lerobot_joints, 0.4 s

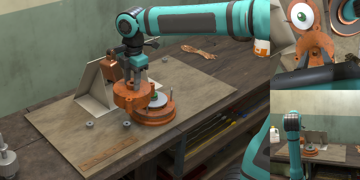R joints -18 -16 119 0 76 -71, 470 132 209, 0 1 -100, -100 2 0, 39. Camera -311 791 841, 64 -55 -54, -65 -76 0
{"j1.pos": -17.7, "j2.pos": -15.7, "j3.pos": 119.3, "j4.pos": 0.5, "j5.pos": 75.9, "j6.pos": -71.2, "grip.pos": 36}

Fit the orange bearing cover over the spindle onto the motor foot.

{"j1.pos": -3.3, "j2.pos": -15.8, "j3.pos": 119.8, "j4.pos": 0.2, "j5.pos": 75.9, "j6.pos": -76.3, "grip.pos": 26}
